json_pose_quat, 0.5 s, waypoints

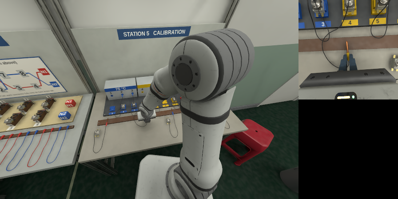R 386 215 25, 25 8 -96, 31 -95 0, 6. Base. Head 5 46. Camera 5 158 637, 69 6 -72, 9 -100 0
{"arm": {"position": [0.386, 0.215, 0.025], "rotation": [0.021, -0.979, -0.153, -0.133], "gripper": 0.006}, "base": [0.000, 0.000, 0.000], "head": [0.089, 0.808]}

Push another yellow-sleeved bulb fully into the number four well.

{"arm": {"position": [0.432, 0.224, 0.089], "rotation": [0.016, -0.983, -0.148, -0.105], "gripper": 0.000}, "base": [0.000, 0.000, 0.001]}
